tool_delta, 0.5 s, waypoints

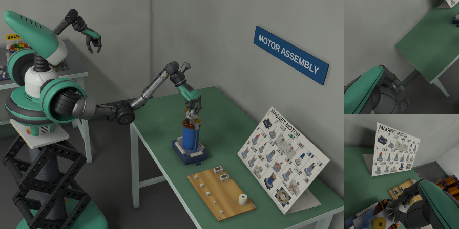R 126 908 1453, 3 100 0, 81 -3 -58, 8, tips 14 37 123, 24 57 125, 7 63 125, -10 43 56, -22 42 51. L -402 822 1907, -1 100 0, -97 -1 -26, 8, tips 15 -31 124, 15 -63 126, 7 -44 74, -10 -40 66, -22 -39 59. Base. Camera 1161, 2 54 84, 100 -3 0

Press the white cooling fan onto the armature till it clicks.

R500500508500500500492t504521491i497488495m500489496r500500500l500500500 L500500500500500500499t500500500i500501499m500500500r500500500l500500499 B500500500
